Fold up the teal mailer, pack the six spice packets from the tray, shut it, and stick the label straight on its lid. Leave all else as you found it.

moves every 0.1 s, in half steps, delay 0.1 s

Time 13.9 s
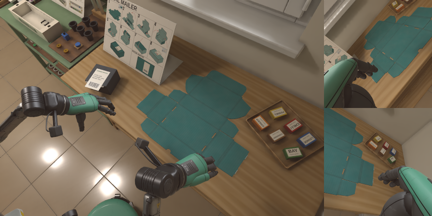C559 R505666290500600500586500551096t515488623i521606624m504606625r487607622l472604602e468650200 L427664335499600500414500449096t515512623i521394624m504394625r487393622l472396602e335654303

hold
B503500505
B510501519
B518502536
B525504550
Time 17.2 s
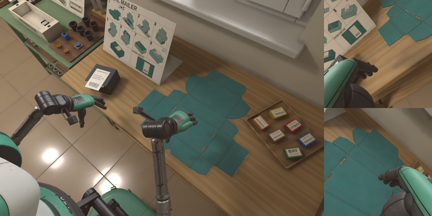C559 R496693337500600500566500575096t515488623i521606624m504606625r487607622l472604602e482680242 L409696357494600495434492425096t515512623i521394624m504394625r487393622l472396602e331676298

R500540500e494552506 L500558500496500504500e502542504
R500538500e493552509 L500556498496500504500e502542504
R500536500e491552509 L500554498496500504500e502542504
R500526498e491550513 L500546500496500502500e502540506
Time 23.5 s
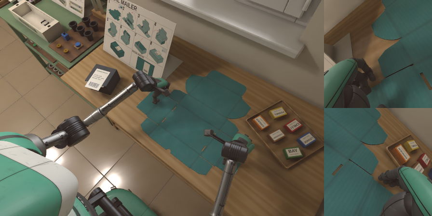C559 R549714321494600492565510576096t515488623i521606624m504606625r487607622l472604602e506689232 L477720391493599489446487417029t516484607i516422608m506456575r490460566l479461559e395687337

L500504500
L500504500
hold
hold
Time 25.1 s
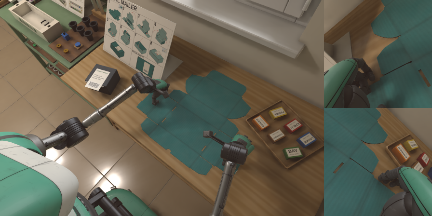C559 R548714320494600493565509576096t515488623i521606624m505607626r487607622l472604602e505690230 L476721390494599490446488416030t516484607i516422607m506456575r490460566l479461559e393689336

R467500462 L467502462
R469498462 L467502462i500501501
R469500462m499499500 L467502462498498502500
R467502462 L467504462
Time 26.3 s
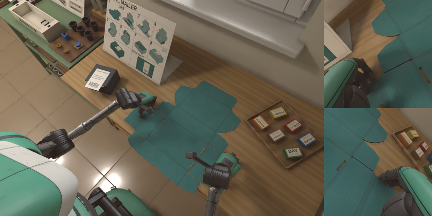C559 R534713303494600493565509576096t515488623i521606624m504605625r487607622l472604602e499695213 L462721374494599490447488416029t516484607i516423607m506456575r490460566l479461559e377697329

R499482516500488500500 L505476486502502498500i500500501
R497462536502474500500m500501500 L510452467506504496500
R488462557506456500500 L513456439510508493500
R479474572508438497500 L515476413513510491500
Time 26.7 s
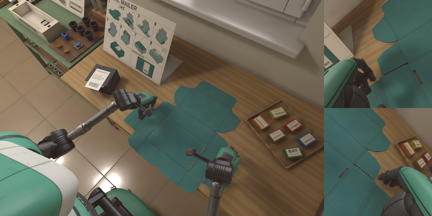C559 R533708308495600493554508584096t515488623i521606624m504606625r487607622l472604602e502694216 L464714369496600494445493417029t516484607i516423608m506456575r490460566l479461559e378697329

R476480582508430497500 L514488399515510489500
R474482584510426499500 L514492397515510489500
R472488582510424499500 L514496397515512489500
R474496578508424499500 L514496395517512487500
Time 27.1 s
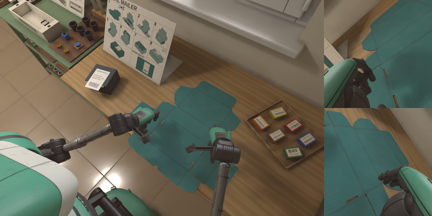C559 R528705326499600497504503600096t515488623i521606624m504606625r487607622l472604602e507689228 L467711347505600505438507422029t516484607i516423608m506456575r490460566l479461559e374701321

R473510572506426500500 L510498397517510487500
R473522566504426500500 L503502402519508485500
R475530562504424500500 L481518409526506478500e432500471
R476532556502430500500 L462534423532502472500e404488477
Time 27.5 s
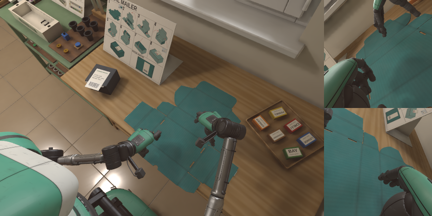C559 R523708342500600499449501586096t515488623i521606624m504606625r487607622l472604602e509680245 L469711325517597519435526429029t516484607i516423608m506456575r490460566l479461559e369703313

R482530533502456500500 L470538454522502478500e427486485
R495528510 L491538485511502489500
R502530500 L502540500506500494500
R504528498 L502536504506500496500
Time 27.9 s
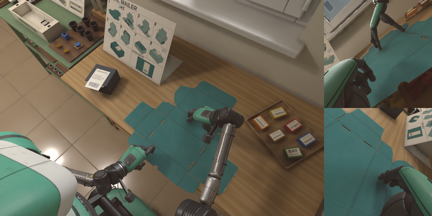C559 R520714348500600500428500570096t515488623i521606624m504606625r487607622l472604602e507673258 L464719317530590532439544435029t516484607i516423608m506456575r490460566l479461559e355701310

R502520498 L498522504
L498508502
Rm499499502
hold
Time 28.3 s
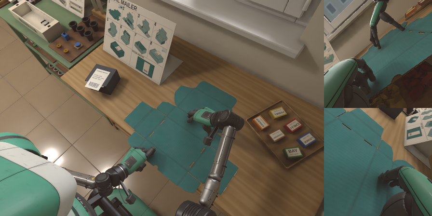C559 R520715348500600502428498570096t515487623i521606624m504606624r487607622l472604602e506673258 L464722317532589534439546436029t516484607i516423608m506456575r490460566l479461559e353701310

R502518498m499500502 L502500502
hold
L502500506
L504500506
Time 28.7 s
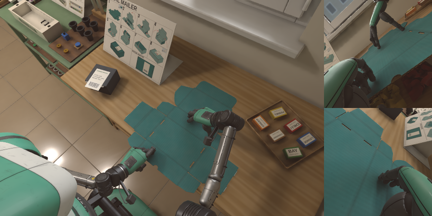C559 R520715348499600503428497570096t515487623i521606624m505606625r487607622l472604602e506674257 L464722317532589534439546436029t516484607i516423608m506456575r490460566l479461559e353701309

hold
Rt500501500
Rm498501501
hold
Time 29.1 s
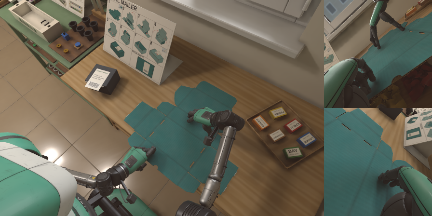C559 R520715348499600503428497570096t515487623i521606624m505606625r487607622l472604602e506674257 L465722318532589534439546436029t516484607i516423608m506456575r490460566l479461559e353701310

R500516500t500502501
R500512500
R500510500
Rm498501501
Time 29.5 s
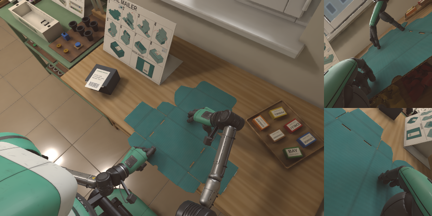C559 R520715348499600503428498570096t515487623i521606624m504606625r487607622l472604602e506674257 L465722318532589534439546436029t516484607i516423608m506456575r490460566l479461559e353701310

L500500502
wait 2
L515500519
L526498532498500502500
R502512500t501501500 L522486526492500505500
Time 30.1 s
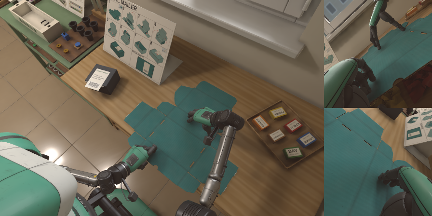C559 R520715348499600502428498570096t515488623i521606624m504606626r487607622l472604602e506673258 L467722320531589534439546435029t516484607i516423608m506456575r490460566l479461559e354701310

Rm498502500 L511470513491500509500
L509456509487500511500e535506511
L509450509485500513500e545506515
L511452513
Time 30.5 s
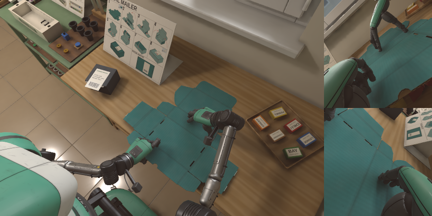C559 R520715348499600502428498569096t515489623i521606624m504606625r487607622l472604602e506673258 L469715323525593526437537432029t516484607i516423608m506456575r490460566l479461559e360702312

L515454519
L522440524502500498500
L526424532506500496500
Rt500501500 L531420538508500493500
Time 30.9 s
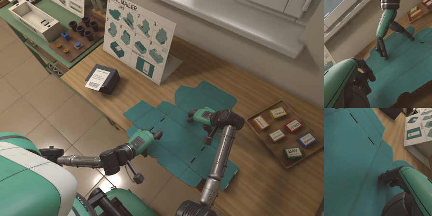C559 R520715348500600502428498570096t515488623i521606624m503607625r487607622l472604602e506673258 L473703327524594525436535432030t516485607i516423608m506456575r490460566l479461559e369703315

L535422541507500491500e554490528
Rt501502500m500500501 L538426545508500493500t500499500e557486532
Rt501503500 L540432549508500493500e556482530
Rt501503501m501499501 L544438553508500493500e554480528
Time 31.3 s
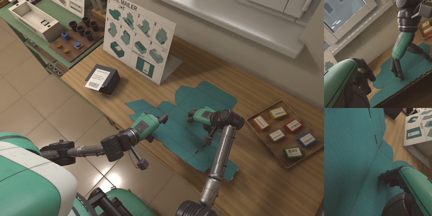C559 R520715348500600502428498570096t515489623i521606624m502608625r487607622l472604602e506673258 L481687337529591531438542434030t516484607i516423608m506456575r490460566l479461559e381701320

L544444553506500494500e548478526
Rt501504501m501498501 L529466534504500496500t500499499e529486516
Rt500503501m501498501
hold
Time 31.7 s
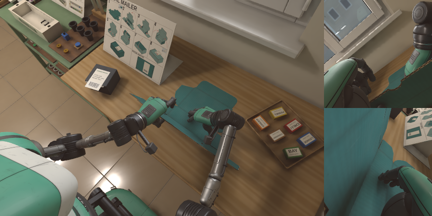C559 R520715348500600502428498570096t516489623i521606624m503608625r487607622l472604602e506673258 L488677345532588534439547436029t516484607i516423608m506456575r490460566l479461559e391697325

Rm501497501 L500500502t500499499
hold
Rt500503500
Rm501497501
Rm502496501
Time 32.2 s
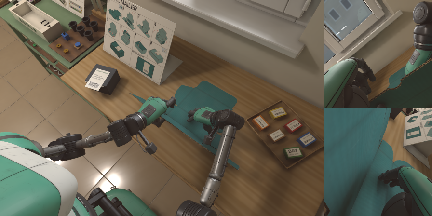C559 R520715348500600502429498570096t516489623i521606624m503608625r487607622l472604602e506673258 L488677345532588534440547436029t516483607i516423608m506456575r490460566l479461559e391697325

hold
Rt500504501
Rm502495501
Rt499504501 Lt500501500
Rt499504501m502494501
hold
hold
Rm502494502
Rm502493502 Lt499500500
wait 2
Rt498504501m502492502
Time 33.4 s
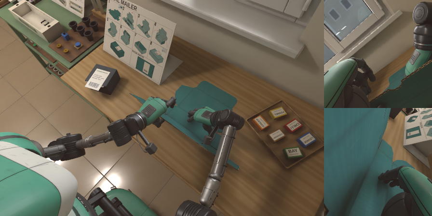C559 R520715348500600502429498570096t515488622i521606624m504607625r487607622l472604602e506673258 L488677345532588534440547436030t516484607i516423608m506456575r490460566l479461559e391697325

Lt500499499
hold
hold
Rm502492502
hold
hold
Rm502491502 Lt499499500
hold
hold
hold
Lt500500499
Rm502490502
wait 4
Rm502489502
hold
hold
Lt500501500
L493506490498500500500
L474522468494500504500
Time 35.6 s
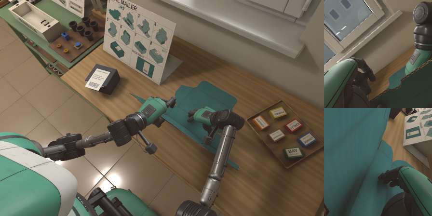C559 R520715348500600502429498570096t515489623i521606624m504607625r487607622l472604602e506673258 L488677345532588534440547436029t516484607i516423608m506456575r490460566l479461559e391697325

Rt498503500m502489501 L456536449493500509500
L454544443491500509500
Rt500501500 L458554447491500509500t499500500
L462564455489500511500e454514479
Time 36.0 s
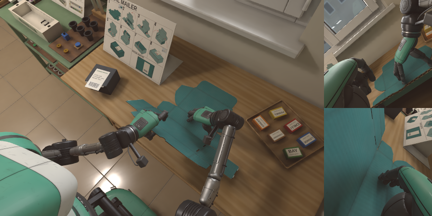C559 R520715348499600502429498570096t513492623i521606624m505604625r487607622l472604602e506673258 L479685334528592529438540433030t516484607i516423608m506456575r490460566l479461559e385701320

Rt501501500m501493502 L467570460487500513500
L471574466487500513500
R504504494t502501501m500494502 L473554466489500513500t501500500
R509482489t502501501 L473500466491502511500
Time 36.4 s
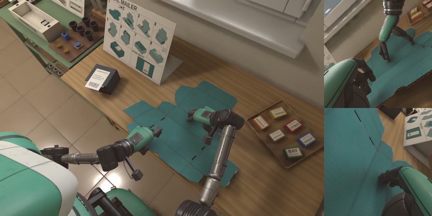C559 R520715348499600502428498570096t514492623i521606624m505604626r487607622l472604602e506674258 L471701325520596521435529430030t515484607i516423608m506456575r490460566l479461559e374703315

R521458480t501497500m500495501 L480454473495512510500
R538438467t500496500m499503500 L497444492503528512500
R554442450500504500500m499507499 L513454507511548513500
R567462437502508504500 L519474513517566515500e499472562
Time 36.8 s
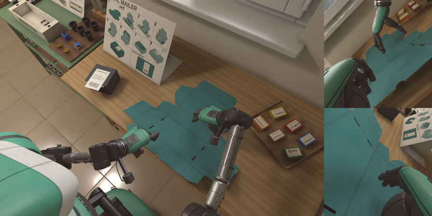C559 R526705343500600501429500570096t515489623i521606624m504601627r487607622l472604602e510672255 L468693322515597518423523440030t516484607i516423608m506456575r490460566l479461559e377703316

R577484428504512506500m500504499 L519488515521576514500
R580498422504514506500m500502499 L519494515521580514500
R582502420506516506500 L519494513521582514500
R582504420506516506500 L519494513523582514500
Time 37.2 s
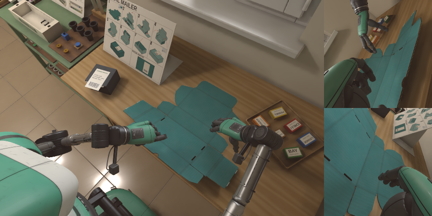C559 R543702327497600505436494577096t515488623i521606624m504606626r487607622l472604602e516673243 L473690325515596525402517495030t516484607i516423608m506456575r490460566l479461559e376697329

R582504420507516508500 L519492513523582512500
R582504420507516508500 L519494515521582514500
R569502431504514506500 L515494513517568513500
R537502463502506502500 L509496507508538505500
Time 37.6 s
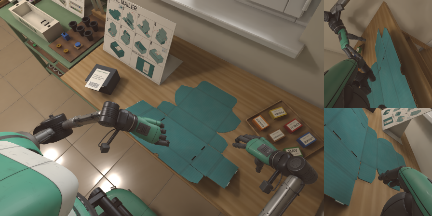C559 R560702309493599511446487583096t515488623i521606624m504606625r487607622l472604602e520673232 L477689328521593530416502554030t516484607i516423608m506456575r490460566l479461559e378687342

hold
hold
hold
hold
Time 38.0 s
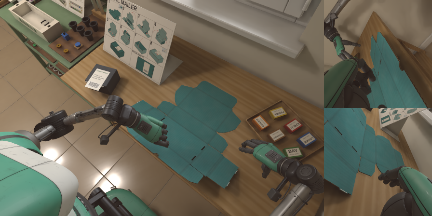C559 R563703307493599512447486584096t515488623i521606624m504606625r487607622l472604602e521672230 L478689328524593529422500562030t516484607i516423608m506456575r490460566l479461559e379684344

hold
L500500496
L498500496
hold
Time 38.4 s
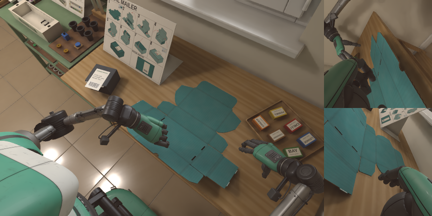C559 R563703307493599512447486584096t515488623i521606624m504606625r487607622l472604602e521672230 L478689328523593529421500562030t516484607i516423608m506456575r490460566l479461559e379684344

R500500498
hold
Rt510499500i501506498m500507499r499506498l499503498
Rt519488495i502509496m500518495r498518492l496506496
Rt519482491i503508497m500519494r497518492l495505497
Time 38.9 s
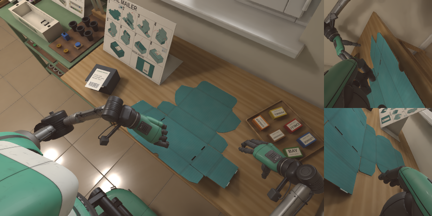C559 R563703307493599512447486584096t521487623i522608623m504610625r487610621l472605602e521672230 L478689328523593529421500562030t516484607i516423608m506456575r490460566l479461559e379684344

Rt519482488i502508496m500518492r497517491l495505497
Rt519489489i501507496m500518490r497516489l497505496
Rt518495491i501507495m500515491r498515488l498505496
Rt516499494i501510494m500511494r499513488l498505496
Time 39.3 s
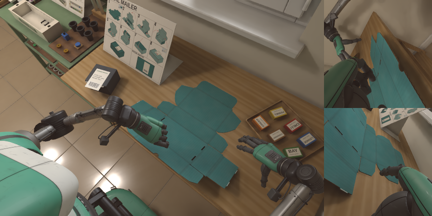C559 R563703306493599512447486584096t546468610i524617619m504636614r483634608l466610598e521672229 L478689328523593529421500562030t516484607i516423608m506456575r490460566l479461559e379684344

Rt513501495i501512492m500507496r499508492l498505496
Rt513501494i501513491m500506496l498505495
Rt516500491i501510492m500506496l499505495
Rt513501493i501509492m500506496l499505495
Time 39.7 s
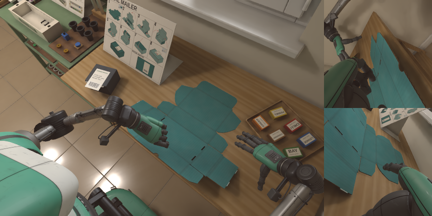C559 R563703306493599512447486584096t565470603i525632609m504646608r482644598l464616594e521672229 L478689328523593529421500562030t516484607i516423608m506456575r490460566l479461559e379684344

Rt513501492i501507493m501505496l498505495
Rt515501487i501507492m501504496l498504495
Rt516501485i501505493l498504495 L500502500t499501501i499498501
R502512506500504500500t514501485l498504495 L509532509t499506508i499493509
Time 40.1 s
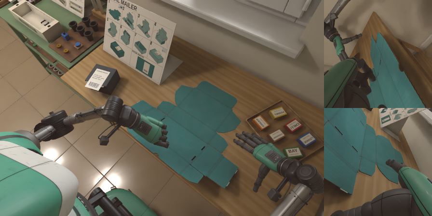C559 R563703306493599512447486584096t585476593i526641600m505653603r482645598l463620589e521672229 L478689328523593529421500562030t516484607i516423608m506456575r490460566l479461559e379684344

R507526512500506500500t511503488i500502498 L518570521t499510514i499487517
R509536515502506502500t511504489l499503496 L518580523t499510514i500490514
R511534517502506502500t509504490 L513570515t501506509
R511534515502508500500t508503489 L507556508t503502504
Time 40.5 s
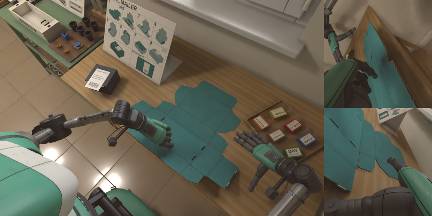C559 R565709309492599513451485586096t601483579i527644596m505653602r482645598l461624584e520673231 L481703331523593529421500562047t515495622i515409625m506456575r490460566l479461559e377687342

R509534513502506500500t509502484 L502542504t503501502
R505522510500504500500t509505485 L500536500
R502506504t508506485 L500536500t498501500
Rt507506483 L500534500
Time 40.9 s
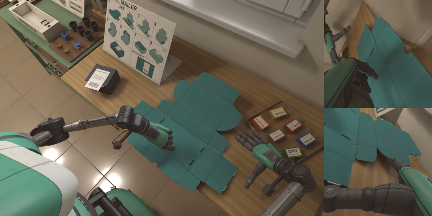C559 R566714312492599513454485588096t612488562i527644597m505653602r482645598l461624584e519672235 L481712332523593529422500562048t518497625i515410625m506456575r490460566l479461559e374689339

Rt506506483 L500534500
R500500500t505506486 L498524500
Rt504506487
Rt503506487
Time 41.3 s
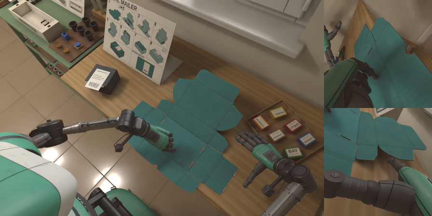C559 R566714311493599514454485588096t620496543i527644597m505653602r482645598l461625583e519672235 L481716332524592530421500562050t513498624i514409625m506456575r490460566l479461559e373690338

L500514504i501500501
Lt503499500
hold
R502500502 Li502499500
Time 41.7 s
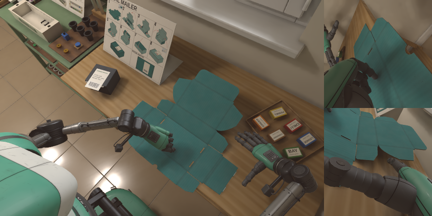C559 R566714311493599514454485588096t622501532i527644597m505653602r482645598l461625583e519673235 L481716332524592530422501562049t513498624i514410625m506456575r490460566l479461559e373690338

R504500504 Lt504499501
hold
Lt504498501
hold
